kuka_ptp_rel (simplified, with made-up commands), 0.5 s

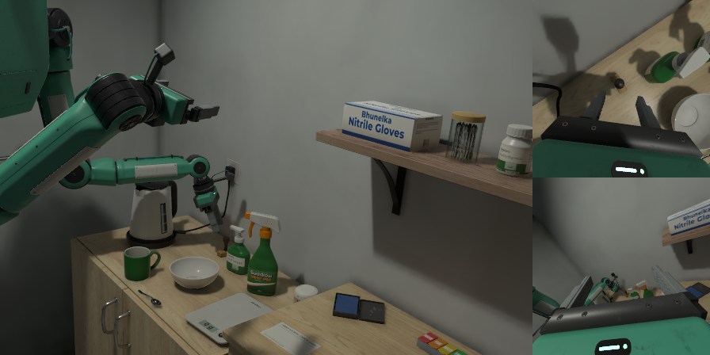R joints 35 18 -8 100 -83 75 -29, 630 -108 618, 18 98 -7, 94 -19 -28, 110. L joints 5 3 34 87 8 -74 154, 508 497 109, 35 6 -93, 16 -99 0, 57. Torso joints 857. Camera 1010 -1068 779, -21 93 -29, 97 24 7

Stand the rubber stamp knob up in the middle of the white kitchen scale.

R: PTP_REL {A1 -0.02, A2 -0.02, A3 -0.01, A4 -0.12, A5 0.01, A6 0.01, A7 -0.11}
L: PTP_REL {A1 2.23, A2 1.80, A3 -0.89, A4 -8.00, A5 0.38, A6 5.18, A7 -0.05}
